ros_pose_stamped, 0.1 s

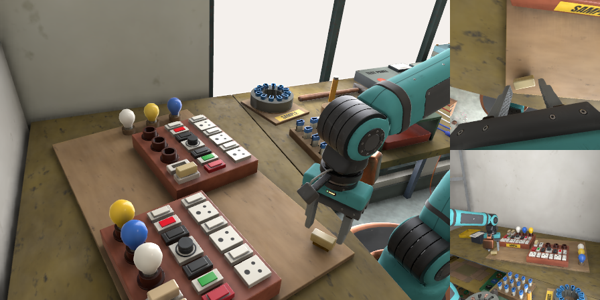R 423 58 62, 0 0 -100, 61 -79 0, 55. Base. Camera 747 477 568, -23 -80 -56, -97 26 3
pose: {position: {x: 0.4227, y: 0.0584, z: 0.0615}, orientation: {x: 0.947, y: 0.320, z: 0.000, w: 0.000}}
gripper: {position: 0.0547}
base: {forward: 0.0000, left: 0.0000, turn_left: 0.000}

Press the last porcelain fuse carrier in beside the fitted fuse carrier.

pose: {position: {x: 0.4228, y: 0.0580, z: 0.0465}, orientation: {x: 0.947, y: 0.320, z: 0.000, w: 0.001}}
base: {forward: -0.0001, left: -0.0002, turn_left: 0.000}
